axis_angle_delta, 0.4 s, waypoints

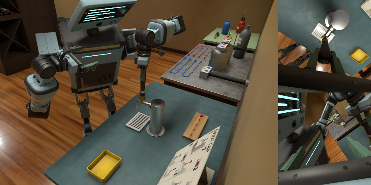R 355 -83 1201, -46 88 -7, 82 40 -40, 110. L 440 171 1082, 0 0 -100, 84 -54 0, 29. Base. Camera 1204 -208 1533, -76 36 -54, 41 91 2

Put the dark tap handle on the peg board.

right position: 0.0 0.0 0.0
left position: 0.2 0.2 1.1; rotation: 0.04 0.00 -1.00 0.6; gripper: 1.7
base: 0.0 0.0 0.0
